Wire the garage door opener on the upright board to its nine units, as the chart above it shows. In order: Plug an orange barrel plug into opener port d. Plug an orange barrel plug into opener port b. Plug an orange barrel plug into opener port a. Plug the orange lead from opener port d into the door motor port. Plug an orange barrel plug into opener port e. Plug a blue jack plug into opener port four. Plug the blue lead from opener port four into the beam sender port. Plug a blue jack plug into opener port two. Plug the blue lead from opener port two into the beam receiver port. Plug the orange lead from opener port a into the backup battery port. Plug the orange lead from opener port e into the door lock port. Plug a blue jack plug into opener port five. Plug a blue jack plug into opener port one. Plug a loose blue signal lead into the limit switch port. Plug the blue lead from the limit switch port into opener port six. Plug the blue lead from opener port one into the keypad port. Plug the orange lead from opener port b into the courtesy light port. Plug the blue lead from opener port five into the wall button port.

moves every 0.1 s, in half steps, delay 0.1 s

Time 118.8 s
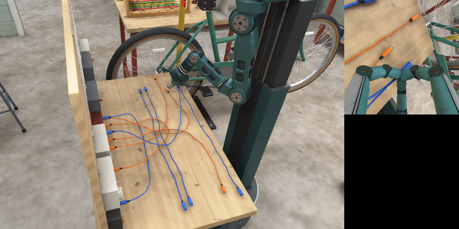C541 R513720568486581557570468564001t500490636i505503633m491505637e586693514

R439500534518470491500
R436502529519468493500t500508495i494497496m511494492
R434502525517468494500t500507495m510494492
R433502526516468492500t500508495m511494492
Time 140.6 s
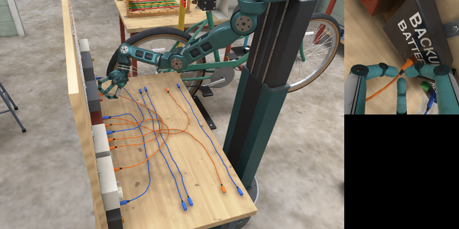C541 R424718535434572481441466573016t500483636i514508636m486508636e515667540

R501498502
R506496504500502500500
R514494506
R526494512502506499500
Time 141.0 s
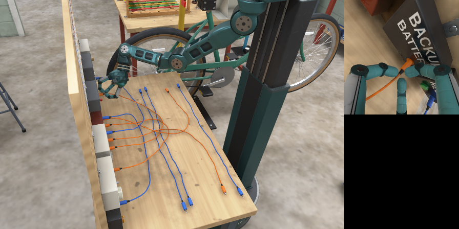C541 R424717536434572481442466574016t500483636i514508636m486508636e516668540

R536496516504510498500
R550502520505518496500
R560508527505526493500
R568512530505530493500
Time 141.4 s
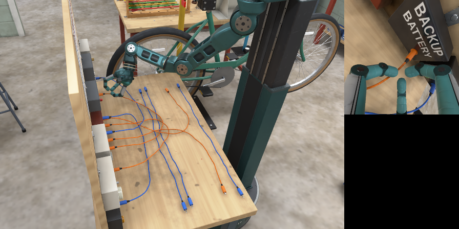C541 R432717539434574488447465577016t500483636i514508636m486508636e524675539

R571514528505532493500
R571514523505534491500
R570512522503534492500
R569510520504534494500
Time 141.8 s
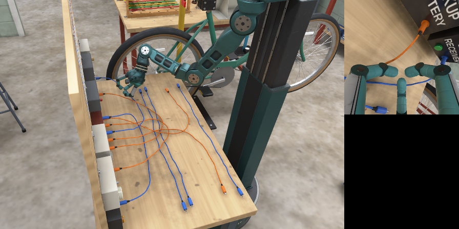C541 R448720546438578507465464587016t500483636i514508636m486508636e538685535

R570508517502536495500
R570506515500536496500
R571504514500536496500
R570502513500536496500
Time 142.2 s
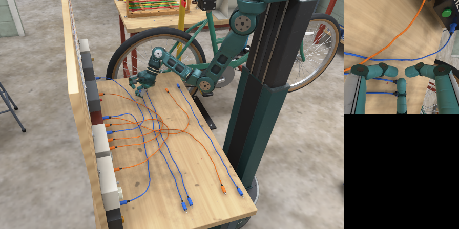C541 R464722551445580524488464593016t500483636i514508636m486508636e551690531

R569500509498534496500
R571500508499534498500
R571498505499536498500
R571496504497536499500
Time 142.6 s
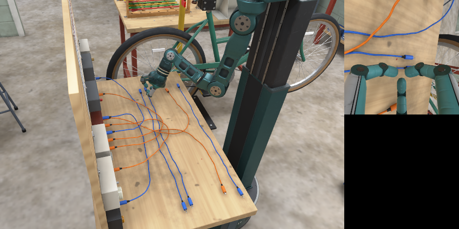C541 R480722554455582536512465593016t500483636i514508636m486508636e564693526

R568496503496536502500
R568496503496536502500
R568496503496534502500
R565498502495534503500
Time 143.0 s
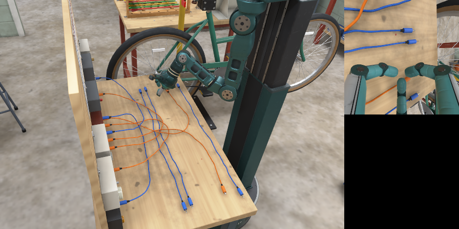C541 R495721555466583545538468587016t500483636i514508636m486508636e577694520

R559504503495532503500
R543512506497526504500
R526518508499516503500
R512514506500508500500
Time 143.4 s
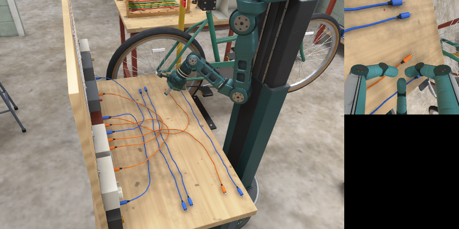C541 R508722556475584549558472577016t500483636i514508636m486508636e588693515

hold
hold
hold
R486510518
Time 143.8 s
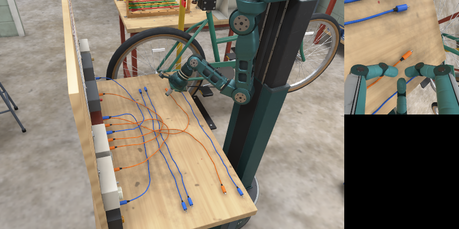C541 R510723557477584550560472575016t500483636i514508636m486508636e589693514

R474522533
R474528533
R481528525
R489524514
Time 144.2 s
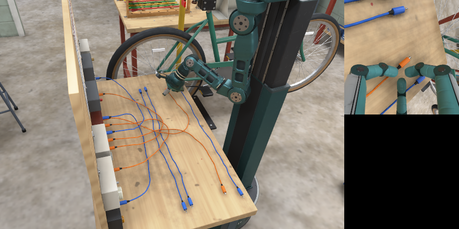C541 R506727562477584550560472575016t500483636i514508636m486508636e585694516

R498520505t500503500i498499500m502499500
R501514502t500506500i496498500m504498500
R500508500m504498500
Rt500505500i496498500m504497500
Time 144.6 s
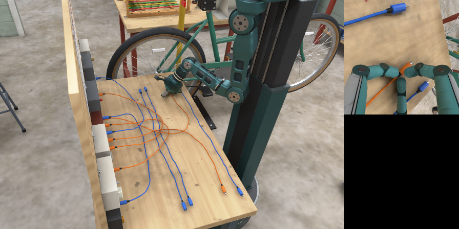C541 R504732564477584550560472575012t500486637i512507636m487507637e583694516

R500504500t500502500i500500501m504497500
Rt500500499i499500500m501500499
Rt500503497i496497497m505497496
hold
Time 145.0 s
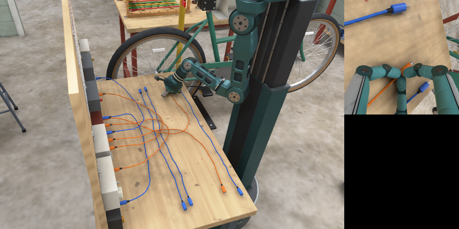C541 R504732564477584550560472575007t500489637i511506636m490506638e584694516

hold
R501498497m505497496
R501492497t500504497m506496495
R502482495t500505496m507496494
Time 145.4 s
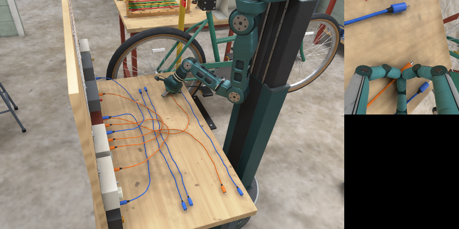C541 R504732564477584550560472575005t500489637i509505634m490506637e584694516

R503474492i497498499
R506466488t500506496i496497497m507496494
R506462488i496497497m508495494
R506468488t500507495i495497497m509495493
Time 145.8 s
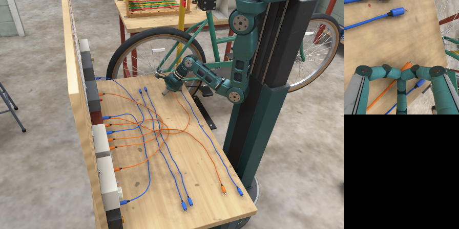C541 R505727562477584550560472575002t500490636i506504633m491505636e584694516

R505476491
R502486495
hold
hold
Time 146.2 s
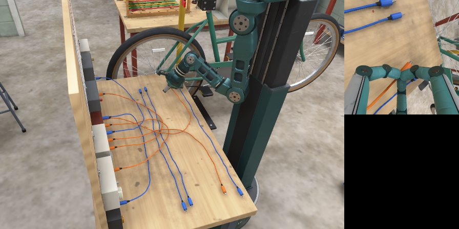C541 R506721560477584550560472575001t500490636i505503633m491505636e584694517

hold
R486490509504494500500
R471478518509488500500
R455474526514480498500
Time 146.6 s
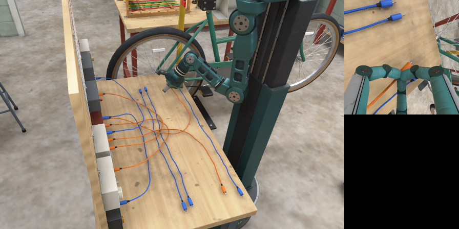C541 R505720561476583550559471576001t500490636i505503633m491505636e582694517

R442476532520474495500
R433476532521470497500
R432476530521470497500
R433476528521470497500
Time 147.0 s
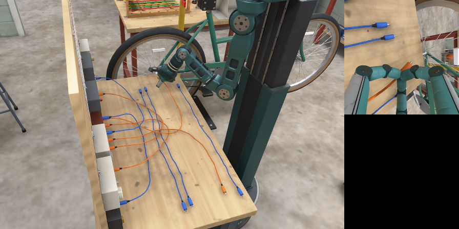C541 R492715567468577556544460580001t500490636i505503633m491505636e571694523

R432474524521470497500
R431472522521470497500
R433472521520470495500
R431472518518468496500
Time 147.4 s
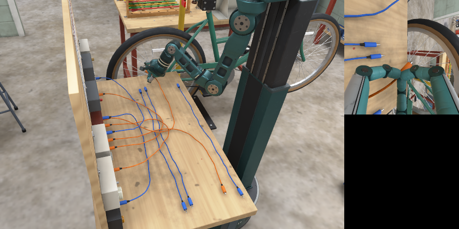C541 R477709573456568559524446581001t500490636i505503633m491505636e558692529

R432470515518468496500
R433468512518470496500
R431466509518470496500
R432464506518468496500
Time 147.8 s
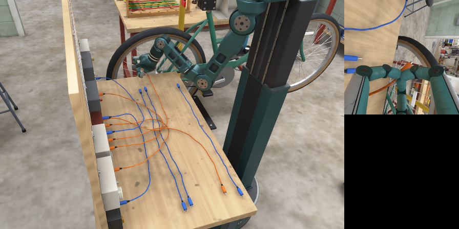C541 R461702576445562556503434575001t500490636i505503633m491505636e546688534

R433464504518468496500
R434464501517468494500
R435464498515468495500
R436462496515468495500
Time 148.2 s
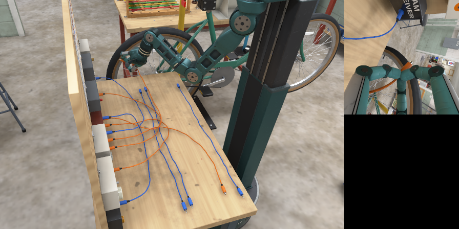C541 R446694577434557549483425564001t500490636i505503633m491505636e533682538

R438462492514468493500
R439462489514466493500
R440462487514468493500
R443466483513470494500
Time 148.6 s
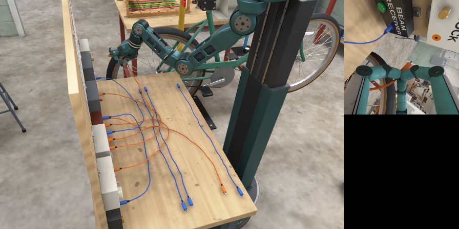C541 R431686575426555538465420548001t500490636i505503633m491505636e522673541

R447472481510472493500
R458482482508480494500
R472492487505490496500
hold
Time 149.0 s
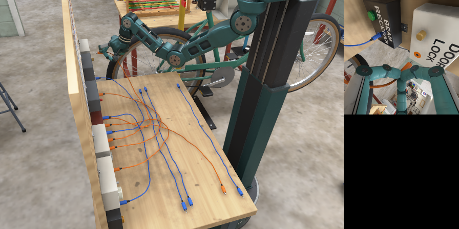C541 R420680571422556527453418534001t500490636i505503633m491505636e512664542

R496500497500498500500
R500500500
hold
hold
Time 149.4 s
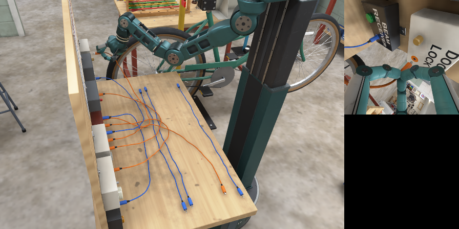C541 R418680570422557526452419532001t500490636i505503633m491505636e511662542

hold
R491500495501502497500
R482500491501504497500
R484500494501502497500
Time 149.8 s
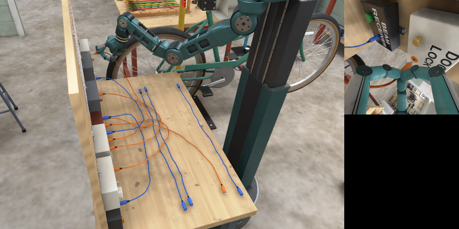C541 R417680569423557527451419532001t500490636i505503633m491505636e510661542

R490502503
R490500507
R491500509
R491502504
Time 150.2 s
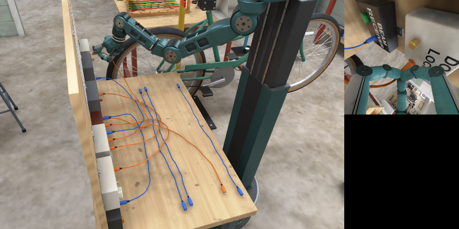C541 R414680570423558528451419532001t500490636i505503633m491505636e508658541

R490500498
R486498494t500508495m510494493
R481500493i494497496m511494492
R476500492t500509494i493496495m512493491
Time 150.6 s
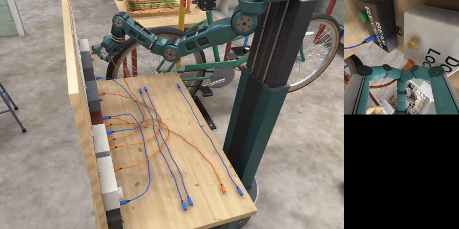C541 R413680570424558528450419533001t500490636i505503633m491505636e507657542

R472500489t500510494m513493490
R473500491
hold
R489500496
